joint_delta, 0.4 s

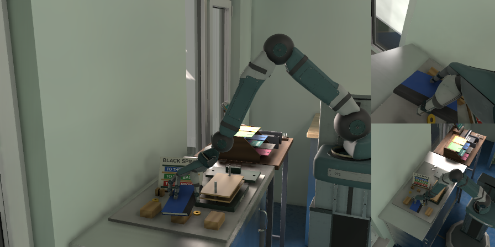R joints 72 39 117 -16 15, 253 -514 106, 17 -1 -99, 10 -99 3, 78, tips 16 2 127, 20 82 129, 3 108 125. Torso joints 792. Base. Camera 1411 74 667, -87 -44 -22, -45 89 -2

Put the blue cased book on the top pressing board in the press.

R472386586528522485t500525501i500502500m502474500 B500500500
